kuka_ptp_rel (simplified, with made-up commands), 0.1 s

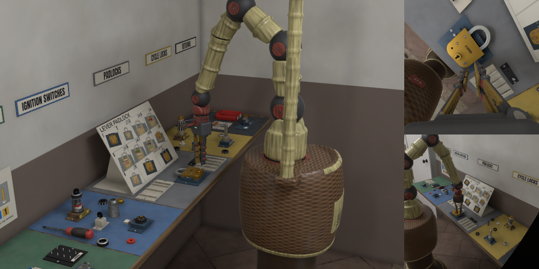R joints 11 5 40 115 1 21 114, 416 -71 68, 0 0 -100, 82 -57 -1, 16. Torso joints 256. Base. Camera -412 1736 892, 39 -86 -34, -91 -41 0

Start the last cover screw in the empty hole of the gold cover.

PTP_REL {A1 1.22, A2 0.88, A3 -0.31, A4 -1.23, A5 -0.05, A6 0.71, A7 -11.39}
